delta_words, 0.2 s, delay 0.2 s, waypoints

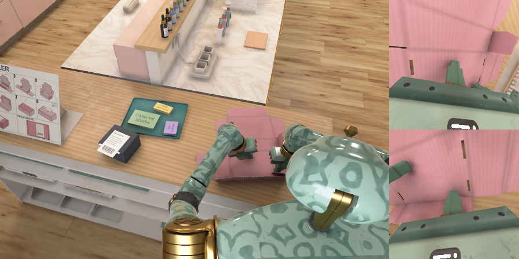R 298 981 618, -15 99 0, 99 15 1, 0. L 205 990 695, 48 86 20, 88 -47 -10, 0. Base. Camera 1007, -1 76 64, 100 2 0

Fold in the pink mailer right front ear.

R right 10 up 58 away 16 tipaway 13 tipright 2 open 47 L left 1 down 15 near 1 tipleft 1 open 1 B500500500
